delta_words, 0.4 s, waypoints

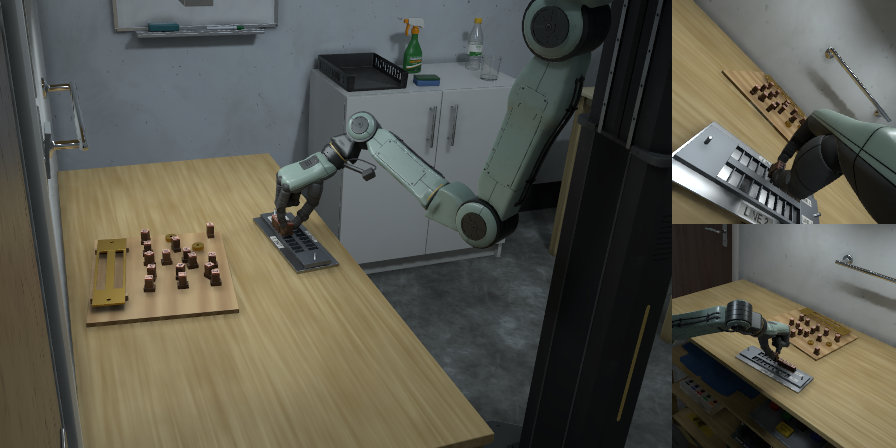R -73 714 1490, -23 97 5, -91 -20 -37, 2, tips 19 41 148, 21 71 150, 8 54 75, -14 51 67. Base. Camera 774, 2 43 90, 100 -4 0

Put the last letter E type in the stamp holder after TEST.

R down 2 tipaway 0 close 2t501507498i501493498m500499501r500500500 B500500500
